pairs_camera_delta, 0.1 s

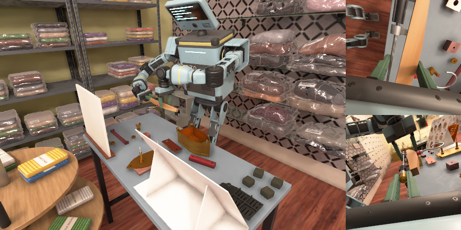R -143 -120 1401, 65 29 -70, -75 43 -51, 16. L -49 -64 1261, 3 92 40, -76 28 -59, 56. Base. Camera 609, -3 -91 -40

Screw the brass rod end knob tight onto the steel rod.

R: position x=+1 y=+0 z=+0 rotation rx=-0.4 ry=-0.1 rz=+0.3 grip=-16 | L: position x=+0 y=+0 z=+0 rotation rx=-0.1 ry=+0.2 rz=-0.5 grip=-40 | base forward=+0 left=+0 turn_left=+0.0
